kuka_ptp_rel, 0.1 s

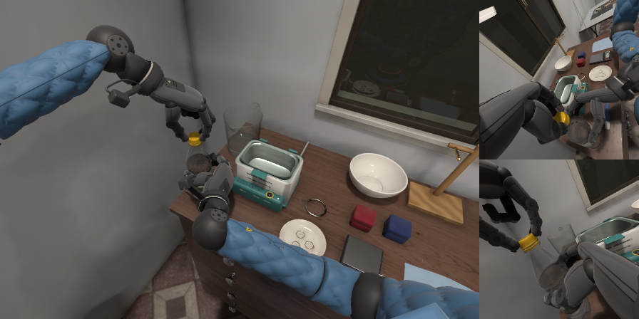R joints 25 7 -52 100 -44 -74 142, 568 -36 893, 81 43 -40, 47 -88 0, 55, tips 19 11 124, 27 82 125, 6 84 124, -15 79 121. L joints 90 11 -80 63 106 -67 -43, 572 -30 1002, -1 0 -100, 0 100 0, 22, tips 16 -31 123, 26 -69 124, 6 -71 124, -13 -42 57. Torso joints 355. Camera 135 -21 1359, 67 -18 -72, -26 -96 0

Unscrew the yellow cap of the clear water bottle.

R: GRIP(40.8)
L: GRIP(15.8)
L: SET_thumb({thumb_x -1.0, thumb_y 12.1, thumb_z 3.0})
L: SET_index({index_x 0.0, index_y -6.0, index_z 1.0})
L: SET_middle({middle_x 0.0, middle_y -6.1, middle_z 1.0})
